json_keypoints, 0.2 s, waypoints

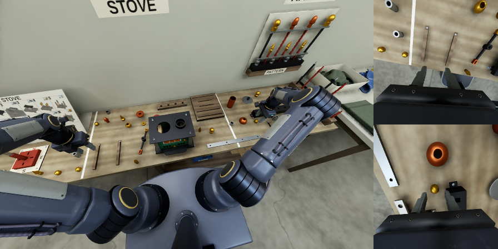R 429 -608 48, 1 0 -100, 100 -8 1, 45. L 351 420 176, 0 -1 -100, 12 -99 1, 46. Base. Camera 39 -13 756, 52 -11 -85, -20 -98 0
{"right": {"points": [427.7, -607.5, 167.6, 396.7, -605.2, 47.2, 461.5, -610.7, 48.0]}, "left": {"points": [351.3, 420.9, 296.4, 355.3, 387.0, 176.6, 347.6, 453.0, 176.1]}, "base": [0.0, 0.0, 0.000]}

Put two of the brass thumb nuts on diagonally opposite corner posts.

{"right": {"points": [428.6, -606.8, 163.1, 395.5, -604.5, 43.1, 461.2, -609.4, 43.0]}, "left": {"points": [340.0, 531.6, 276.8, 343.9, 499.1, 156.7, 337.4, 565.2, 157.0]}, "base": [-0.2, 0.2, 0.000]}
